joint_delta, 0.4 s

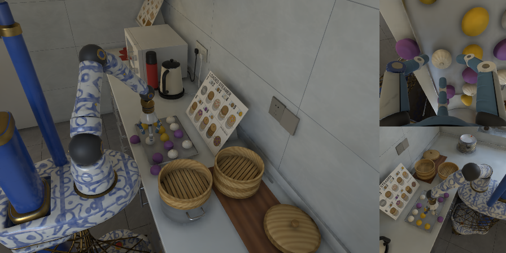R joints -76 47 -35 108 42 38 55, 355 332 60, 0 0 -100, 76 -64 0, 62, tips 0 -39 146, 34 19 147, -33 19 146. Torso joints 580. Base. Camera 121 -741 968, 31 72 -62, 93 -37 3

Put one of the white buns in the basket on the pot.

R516538527504547460462483t500510500i491495500m509495500 B500500500
